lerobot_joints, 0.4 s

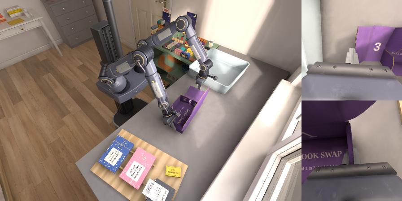R joints -28 61 -31 101 -30 -2 42, 566 -136 27, 46 -1 -89, 0 -100 0, 9. L joints 4 50 -3 83 -24 48 10, 548 257 72, 0 0 -100, 0 -100 0, 0. Torso joints 515. Base. Camera 773 -610 953, -41 47 -78, 79 61 -5
{"right_j1.pos": -27.8, "right_j2.pos": 61.5, "right_j3.pos": -30.7, "right_j4.pos": 101.0, "right_j5.pos": -29.5, "right_j6.pos": -1.8, "right_j7.pos": 42.4, "right_grip.pos": 8, "left_j1.pos": 4.3, "left_j2.pos": 49.6, "left_j3.pos": -3.4, "left_j4.pos": 82.6, "left_j5.pos": -23.8, "left_j6.pos": 48.0, "left_j7.pos": 10.0, "left_grip.pos": 0, "t1.pos": 515.4, "forward.pos": 0.0, "left.pos": 0.0, "turn_left.pos": 0.0}

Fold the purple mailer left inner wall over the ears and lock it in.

{"right_j1.pos": -28.2, "right_j2.pos": 61.8, "right_j3.pos": -31.0, "right_j4.pos": 101.0, "right_j5.pos": -29.2, "right_j6.pos": -2.6, "right_j7.pos": 42.6, "right_grip.pos": 0, "left_j1.pos": 8.0, "left_j2.pos": 52.0, "left_j3.pos": -3.2, "left_j4.pos": 81.1, "left_j5.pos": -23.9, "left_j6.pos": 46.0, "left_j7.pos": 6.8, "left_grip.pos": 0, "t1.pos": 515.3, "forward.pos": 0.0, "left.pos": 0.0, "turn_left.pos": 0.0}
